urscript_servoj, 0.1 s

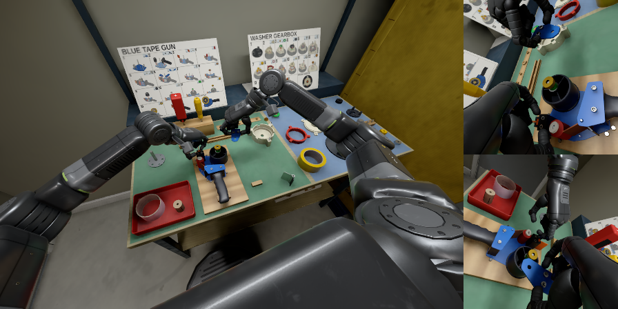R joints 55 51 -45 100 92 -78 -34, 462 -209 156, 0 1 -100, 32 95 1, 18, tips 17 23 106, 17 69 108, 6 45 64, -10 42 58, -22 41 52. L joints 66 19 -71 93 61 -64 10, 477 -57 102, 1 0 -100, -52 86 0, 13, tips 17 -27 106, 18 -67 108, 7 -44 71, -10 -40 62, -22 -40 56. Torso joints 351. Base. Head -22 51. Camera 67 -31 577, 58 -24 -78, -38 -93 0
servoj([0.9682, 0.8920, -0.7784, 1.7367, 1.5973, -1.3548, -0.5892]) # right
rq_move(206) # right
set_thumb([0.017, 0.023, 0.106]) # right
set_index([0.017, 0.069, 0.108]) # right
set_middle([0.006, 0.045, 0.064]) # right
set_ring([-0.010, 0.042, 0.058]) # right
set_little([-0.022, 0.041, 0.052]) # right
servoj([1.1549, 0.3295, -1.2392, 1.6207, 1.0615, -1.1185, 0.1715]) # left
rq_move(220) # left
set_thumb([0.017, -0.027, 0.106]) # left
set_index([0.018, -0.067, 0.108]) # left
set_middle([0.007, -0.044, 0.071]) # left
set_ring([-0.010, -0.040, 0.062]) # left
set_little([-0.022, -0.040, 0.056]) # left
set_torso([0.351])
set_base([0.000, 0.000, 0.0000])
set_head([-0.3876, 0.8846])

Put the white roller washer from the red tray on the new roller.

rq_move(215) # right
set_thumb([0.018, 0.025, 0.105]) # right
set_index([0.018, 0.064, 0.106]) # right
set_ring([-0.010, 0.041, 0.059]) # right
set_little([-0.021, 0.041, 0.052]) # right
servoj([1.1602, 0.3290, -1.2355, 1.6218, 1.0669, -1.1255, 0.1714]) # left
rq_move(221) # left
set_index([0.018, -0.067, 0.109]) # left
set_middle([0.007, -0.044, 0.074]) # left
set_ring([-0.010, -0.040, 0.064]) # left
set_little([-0.022, -0.039, 0.057]) # left
set_base([0.000, 0.000, -0.0001])
